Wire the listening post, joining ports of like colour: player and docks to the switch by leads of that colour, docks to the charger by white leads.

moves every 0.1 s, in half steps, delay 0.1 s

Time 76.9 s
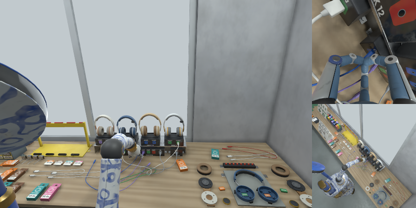C519 R453681502506579561590469530000t500491633i505503630m493506634e448595392

Rt500517486i483490484m522485477
Rt500516487i485491486m520486479
R500498496t500514489i487492489m518487483
R499492486t500509492i492495493m512490487
R500484474498502500500t500498497i502501499m500497495e504486478
R500472456496508500500t500491500i510506502m492502498
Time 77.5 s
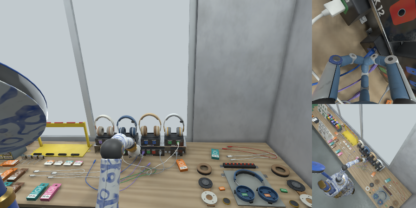C519 R453681501506579561590469530000t500492633i505503631m493507634e448595392

R503458444494518501500t500490501m490505501
R506446431488532503500i508505503
R518438422482542503500t500497500
R538448421480546506500
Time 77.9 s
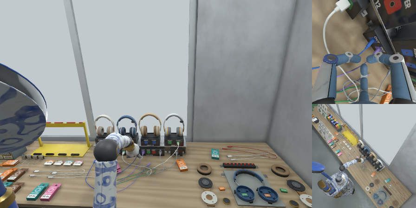C519 R454673490513581557594471520017t500483633i514508632m486508632e445589382

R552466425483546507500
R555500441486536505500
R547530458490524503500
R532544479
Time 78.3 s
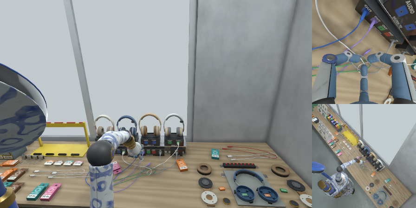C519 R463667475523588542597477495020t500482632i515509633m484509633e444585373

R518540497496504500500
R506524503498502500500
hold
hold
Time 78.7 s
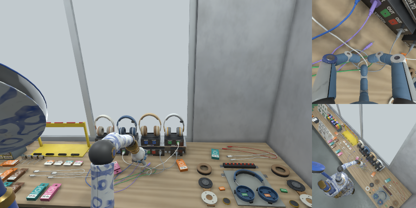C519 R468675472525589538597477490020t500482632i516509633m484509633e444586376

hold
R514514521500498500500
R529528540
R536546551500498500500
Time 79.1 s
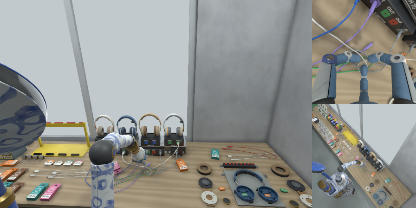C519 R469676474525589538597477490020t500482632i516509633m484509633e444587377

R534552547502498500500
R523552532
R511544515502498500500
R500524498
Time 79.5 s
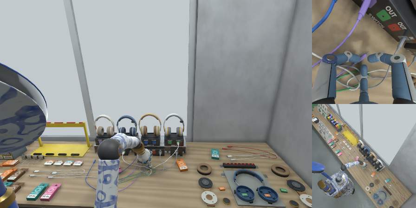C519 R476687483524589538597477491020t500482632i516509633m484509633e447594390

R493510489
R489506485
R491504483
R493506489m495498502
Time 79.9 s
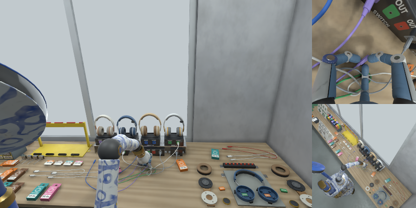C519 R475689482524589539597477492019t500482632i516509633m487511631e446593389

R496510494m495497502
Rt500499501m494497502
Rm493496502
Rt500498502
Rm492495502
Rt500501502i497499500m497495502
Rt500504501i495497500m501495501
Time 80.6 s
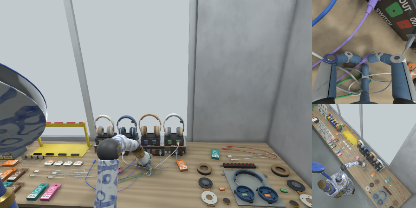C519 R474689481524589539597477492018t500483632i516509633m487511632e446593388

Rm502495501
Rt500504500i496497500m503495500
Rt500500499i499500500m499497500
R498510500t500503498i496498498m503495497
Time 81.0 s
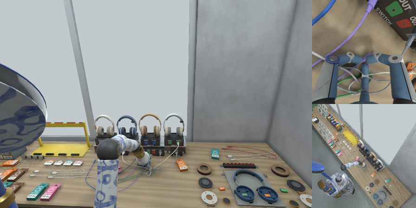C519 R474689480524589539597477492012t500487633i512507632m489510633e446593388

Rt500505497i493496496m506493495
Rt500507497i492495496m507492494
R498506500
R498500500m505493496
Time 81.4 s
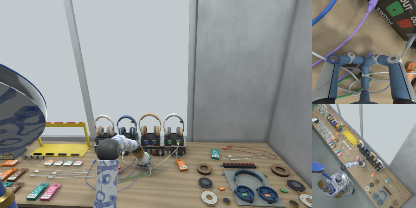C519 R474689480524589539597477492004t500489632i507504628m493508630e446593388

R498490500i497498499m505493496
R498484502t500506496i496498499
R500478502m506493495
R500474500t500504497i498500500m503494497
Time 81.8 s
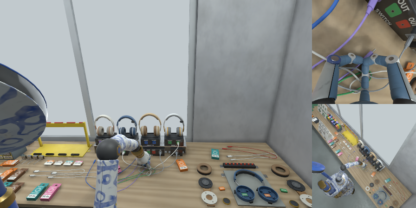C519 R474688480524589539597477492002t500490632i506502628m493508631e446592387

R500472498t500505497
R500468500m503494498
R500468500t500504498i499500500m503495498
R500478500
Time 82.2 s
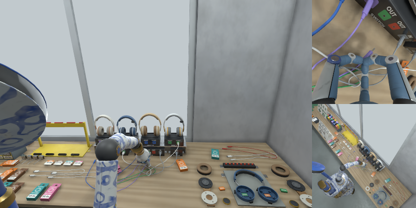C519 R474682480524589539597477492002t500490632i505503629m493507631e446591385

Rt500503498i500501501m502496498
Rt500502498i501501501
Rm501497499
R498496500
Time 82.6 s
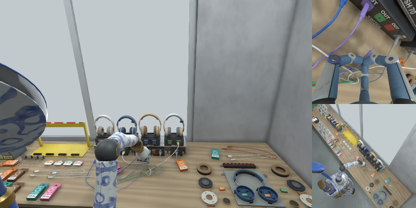C519 R474679480524589539597477492002t500490633i506503630m493507632e446590384

R490478497t500503498m502497498
R478460496500498500500i499500500m503496497
R448450498502496500500
R420452503502492498500t500504498m504496497e486488477
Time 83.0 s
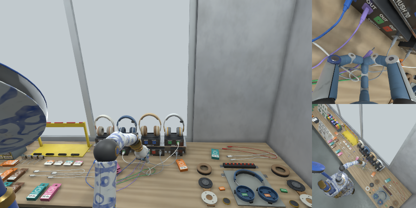C519 R471675480524589539597477492002t500489633i506503630m492507632e445589382

R394458505502488498500i499500500
R382468506504486498500
R374480509504484498500
R372486509504484498500
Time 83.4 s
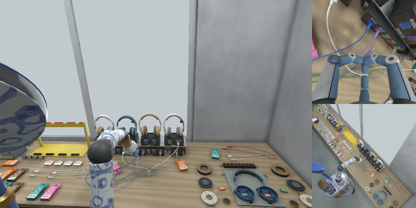C519 R452666481522588543597476499002t500490633i506503630m493507632e441587378

R372492511504482498500
R374494511506482498500t500503498m503496497
R373496513506480499500t500502499i500500501m502497498
R373498515506480499500
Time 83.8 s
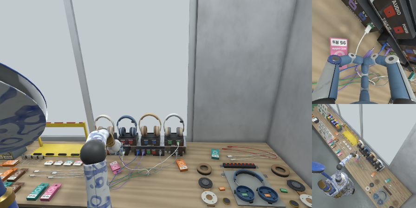C519 R425664483519586548596473510002t500490633i506503630m493507633e434588379

R375496520506482499500t500502498m503496497
R378498526506484499500t500503498i499500499
R385498538506486498500t500502499i500501500m502497498
R396498549504488500500t500503498i499500499m503496497
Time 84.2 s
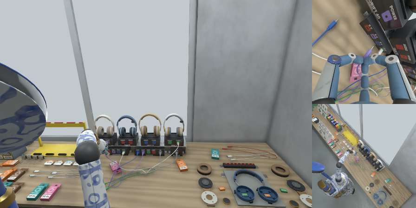C519 R399663487513584553594472521002t500490633i506503631m493507633e425593384

R422502557504490500500
R449504558i498499499m504496496
R472504552502496500500t500504497m505495495
R489504541i497498498
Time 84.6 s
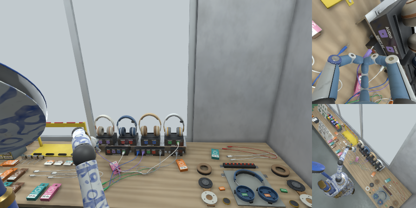C519 R382663499510583555592471527002t500490633i506503630m493507632e416603395

R500502524i498499499m505495496
Rt500502498i500501500m503496497
Rt500502499m502497498
hold
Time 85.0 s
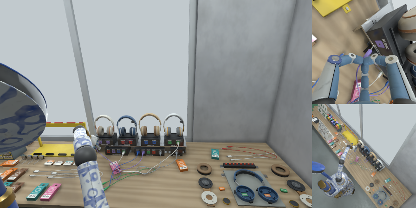C519 R381664504510583555592471528002t500490633i506503630m493507632e414608399

R500498502502502500500
R501496506504506500500
R499492512508510499500
R499492514510512499500
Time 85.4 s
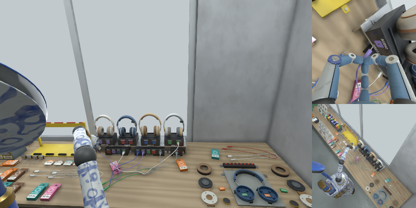C519 R381664505511582556592470526002t500490633i506504630m493507632e414609399

R499492514510512499500
R501496510
R505502508
R506506505
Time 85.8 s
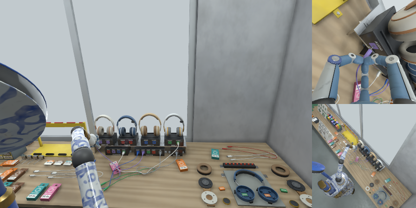C519 R381662508515579560593469517002t500490633i506504630m493507632e411611400

R504506504
R504506504
R504504504
R502500504
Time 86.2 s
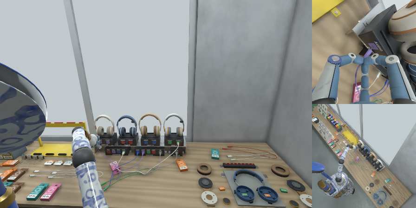C519 R382664509515579560593469517002t500490633i506504630m493507632e411611400

R498496504
hold
hold
R500500502
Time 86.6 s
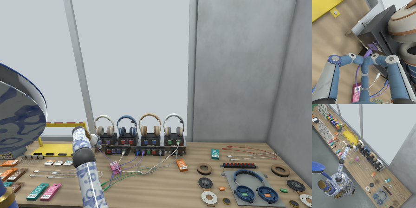C519 R382664509515579560593469517002t500490633i506504630m492507632e411612401

hold
hold
R500498504i499499500m504496497
R501500506t500503498i498499499m504496496
Rm505496496
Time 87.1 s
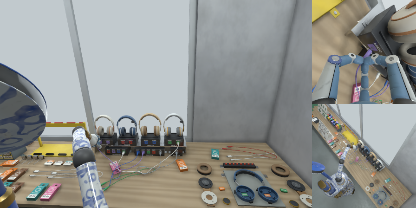C519 R382663510515579560593469517002t500490633i506503630m492507632e411613402

Rt500504498i497499498m506495495
Ri497498498
Rm507495494
Rt500506497i495497497m509494493
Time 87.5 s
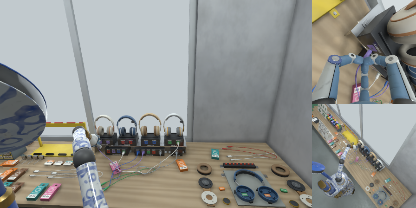C519 R382664510515579560593469517001t500490633i506503630m492507632e411613402

R500498504t500511493i489494491m515490487
R499498506t500515488i484491484m520487479
R501498510
R501500512t500516488i484491485m521486479
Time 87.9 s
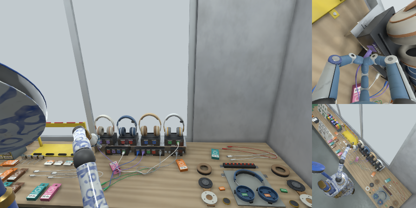C519 R382663511515579560593469517001t500491633i505503630m492507632e411613402

R503500514t500516487m521486478
R503502516
R503502516
R503502516m520485478
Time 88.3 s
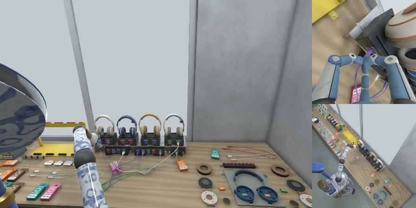C519 R382663512515579560593469517001t500491632i505503629m493508632e411615404

hold
Rm520485480
R503500508
R502500504
R502500498
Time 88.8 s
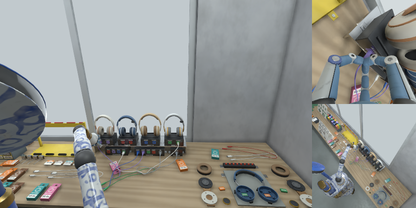C519 R382663513515579560593469517001t500491632i504503629m493508633e410616404

R503498494
hold
R502500496t500513491i488493489m515486484
Rt500513490i487492488
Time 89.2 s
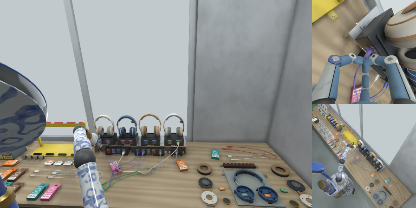C519 R382663512515578560593469517000t500491632i504503630m494508633e411614403

Rt500515488i485492486m517485481
Rt500517487i484491484m518484479
hold
R500498496t500514490i486492488m516487484
R501492488t500505497i494497496m507494495
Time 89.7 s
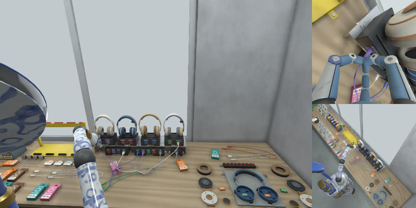C519 R382663512515578560593469517000t500491633i505503630m494508633e411614403

R502486474498496500500t500499500i500500499m499500500
R508476453498480500500t500496500i504502500m495501500
R515472439496460502500t500491500i509506501m491502500
R526472428494444502500i509506502m491502500
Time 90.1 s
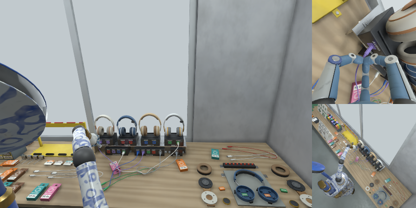C519 R382661507512579560592469522003t500489633i506503630m493509633e413608398

R534478427492432501500i507505502m493501500
R536482431492428501500m496500500
R539486439492428501500t500499500
R540490445492428501500i501500500
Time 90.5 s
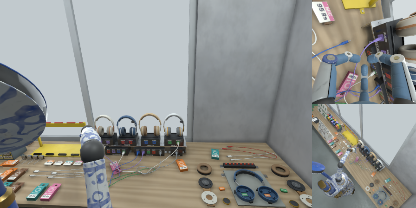C519 R387656492485580557573470561019t500482633i515509632m485510633e432592385

R540494448492426499500i501500500e586494493
R540494450492424499500e579504503
R540496454494424499500
R539500457494424499500
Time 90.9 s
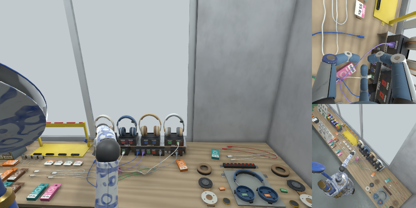C519 R394655480462583540532471590021t500482633i516509633m484510633e449589382

R539502459496426498500
R541506458496426498500
R541506456496426496500
R541510456496426496500
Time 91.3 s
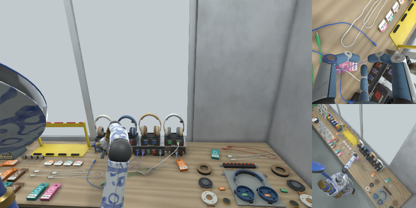C519 R402656470450585515482473594021t500482633i516509633m484510633e459592385

R541514456498426496500
R542518454500426496500
R544522452500424496500
R544528448500426496500
